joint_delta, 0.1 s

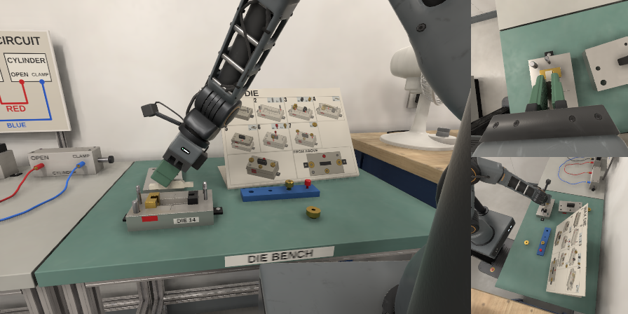R joints -39 24 115 -114 -36 -111, 362 379 95, -7 64 -77, 99 10 0, 11. Torso joints 455. Base. Camera -90 234 276, 95 -2 -30, -2 -100 -1

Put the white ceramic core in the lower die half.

R500513501518505477489 B500500500
